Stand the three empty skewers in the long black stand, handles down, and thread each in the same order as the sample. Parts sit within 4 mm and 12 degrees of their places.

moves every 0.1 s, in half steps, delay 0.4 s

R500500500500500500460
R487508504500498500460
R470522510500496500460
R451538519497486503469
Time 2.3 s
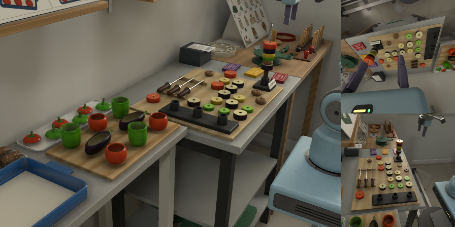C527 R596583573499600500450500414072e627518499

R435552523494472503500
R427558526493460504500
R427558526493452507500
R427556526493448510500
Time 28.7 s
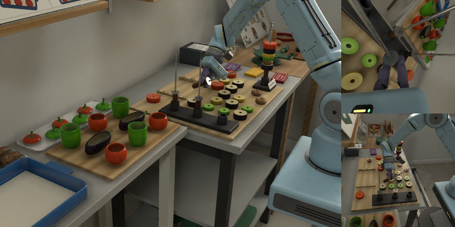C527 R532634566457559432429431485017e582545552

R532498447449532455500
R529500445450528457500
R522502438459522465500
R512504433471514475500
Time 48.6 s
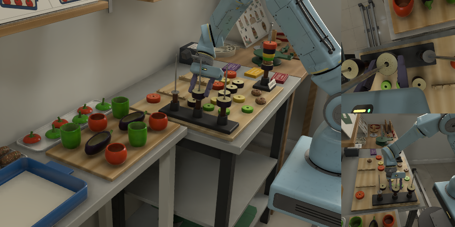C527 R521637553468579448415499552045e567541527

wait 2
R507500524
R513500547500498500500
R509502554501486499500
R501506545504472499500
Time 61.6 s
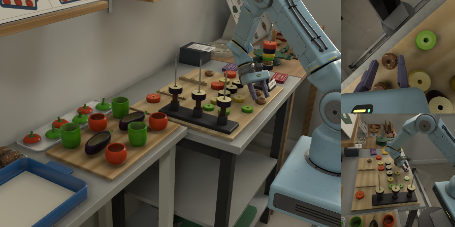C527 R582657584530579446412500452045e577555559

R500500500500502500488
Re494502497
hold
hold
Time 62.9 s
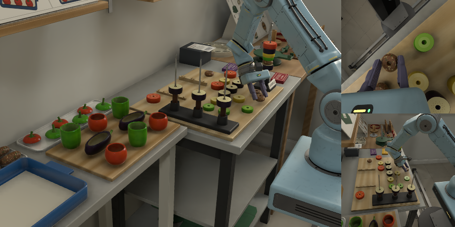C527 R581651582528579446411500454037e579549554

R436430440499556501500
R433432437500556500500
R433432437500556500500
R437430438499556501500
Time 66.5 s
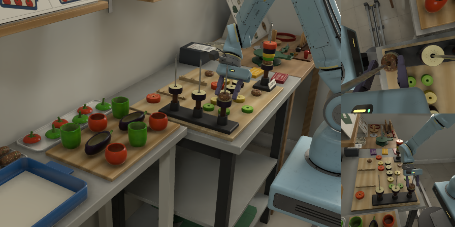C527 R541633541468579447415500552044e583530521

R515486551503498500500
R515476573510486501500
R511468580517472503500
R505470572524460504500
R502474558527454504500
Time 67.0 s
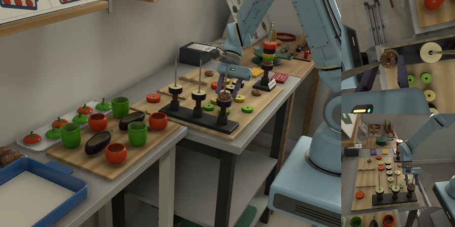C527 R543631546468579448414499552044e583531523

R501476548525450503500
R501478548524448501500
R503478548523448500500
R508480547521448498500
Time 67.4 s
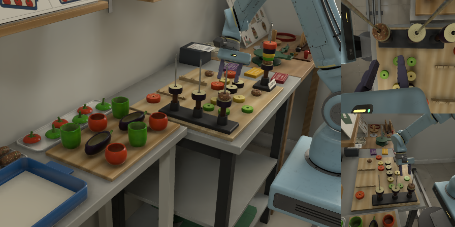C527 R545625561479587454404490525044e584531526

R515482548520446497500
R519484549518444496500
R526486548514446494500
R534488545513446493500
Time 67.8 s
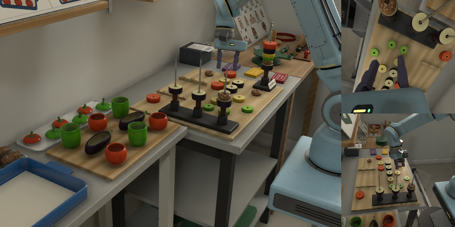C527 R545620572495594465402489485044e584532528

R543494542511446491500
R549496539508444489500
R556502535505446486500
R560506530505446486500
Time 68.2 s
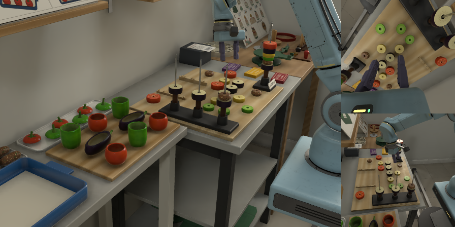C527 R551617582511597477416497445044e584533530

R560516528503446486500
R558526526500446483500
R553534523500446480500
R550540521498448479500
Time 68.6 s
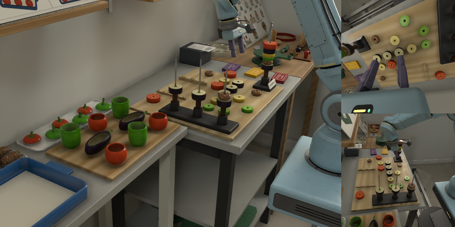C527 R563617590527596491446507416044e586532531

R545546519497448477500
R540550517494450477500e473516510
R534554514491450475500e466522512
R531560514493452473500
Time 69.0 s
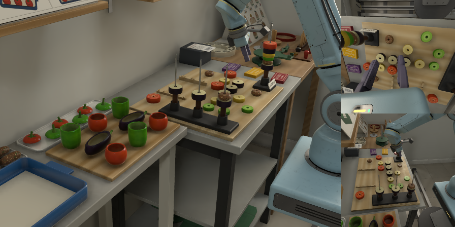C527 R575624595542591504485511402044e586533533

R528564514494464477500
R524562510496476484500
R516552507497486492500
R510536504
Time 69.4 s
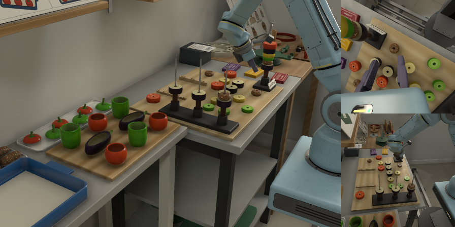C527 R583636599554582517524505403044e579538536

R506518500
hold
hold
hold
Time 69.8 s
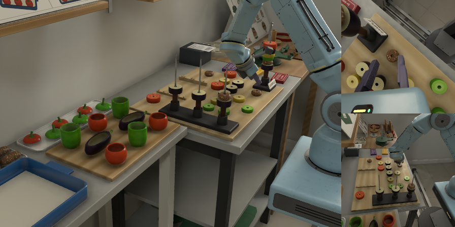C527 R587648601558578522536500407044e574544541

hold
R506522503
R511542506499500501500
R513546507
R510534504
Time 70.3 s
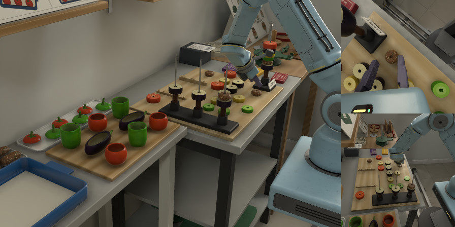C527 R587648600558579522536500407044e573544541

R504522501
hold
hold
R500500500500500500490
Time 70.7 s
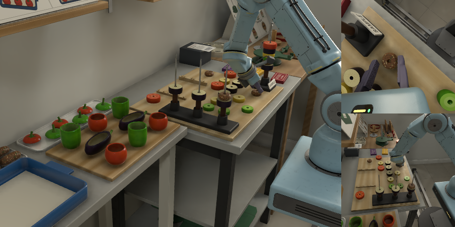C527 R590657602557579522536500407044e571549546

hold
hold
R500500500500500500492
hold
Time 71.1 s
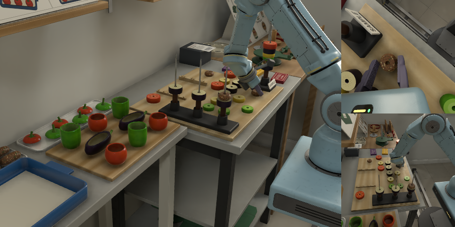C527 R590658602557579522536500407041e570549546

hold
hold
R500500500500500500505
hold
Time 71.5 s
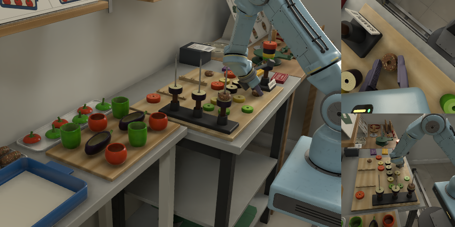C527 R590658602558579522536500407036e570550546

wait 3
R496476496
R487452490501504501500
R474436478503518503500
R461436471503532503500
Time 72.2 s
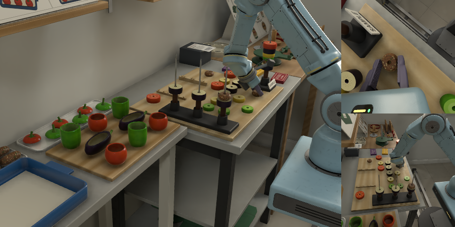C527 R590658602558579522536500407036e570550546

R456444468504544504500
R459456468506552506500
R457466469504554507500
R457468469504554507500
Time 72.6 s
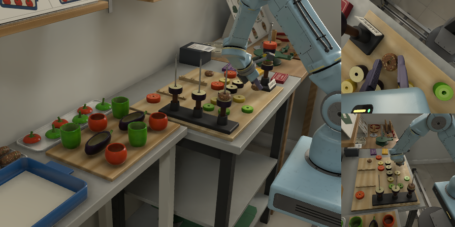C527 R586647598558580518527502404036e574543540

R456470471503554508500
R456472471502554510500
R453472471500554508500
R453472471499554507500
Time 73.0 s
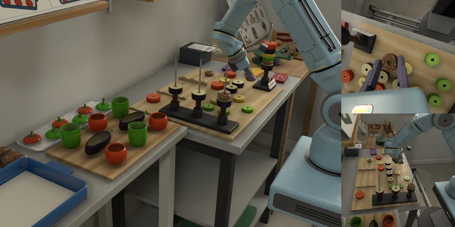C527 R576638591557582499489506401036e574541537

R453474471499554507500
R453474471497554509500
R453474471496554507500
R453474474494554506500
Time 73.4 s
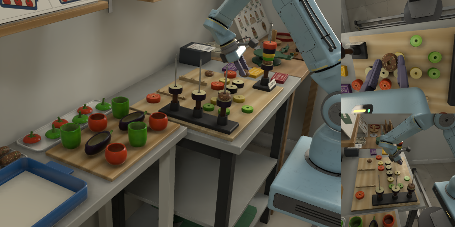C527 R566631585547586479451505413036e574541537

R453474474494554506500
R454474475493554504500
R456474474493554504500
R456474476492554503500
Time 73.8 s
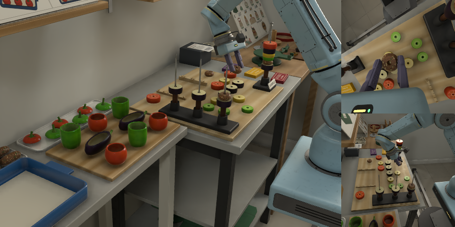C527 R557626579532587463424501435036e575540536

R459474476490554502500
R459474476490554502500
R462472476492554500500
R462470476491552497500
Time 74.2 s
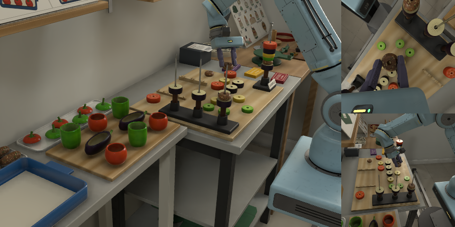C527 R546620572508585449403495476036e576539534

R462470476491552497500
R462470476491550497500e501484462
R464462474493540499500
R466460472494528497500
